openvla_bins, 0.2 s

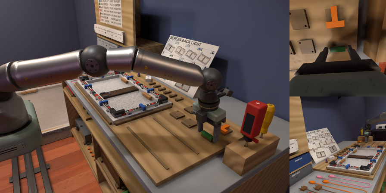R 235 137 769, 13 85 51, 53 37 -76, 65. Camera 502, 0 -90 -44

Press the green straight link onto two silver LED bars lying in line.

128 128 128 128 128 128 150
